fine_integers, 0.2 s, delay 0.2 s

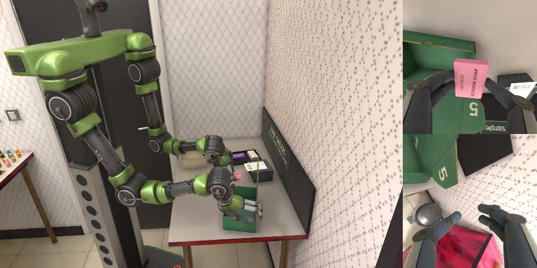R 679 -94 1064, 69 33 -64, 68 -2 73, 30, tips 0 -24 145, 12 23 146, -12 23 146. L 508 215 1007, 34 7 -94, -23 97 -1, 48, tips 0 33 145, 12 -32 146, -12 -32 147. Base. Camera 809 -844 1797, -35 82 -45, 93 36 -6
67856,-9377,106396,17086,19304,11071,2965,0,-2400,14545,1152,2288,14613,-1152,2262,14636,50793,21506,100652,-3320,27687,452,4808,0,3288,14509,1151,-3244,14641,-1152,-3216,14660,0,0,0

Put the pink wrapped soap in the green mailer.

67856,-9404,106383,17082,19309,11075,2988,0,-2425,14542,1152,2246,14642,-1151,2290,14644,57229,15269,93960,-2504,28788,13,3314,0,1932,14188,1151,-2063,14438,-1152,-1927,14375,-15,-15,0
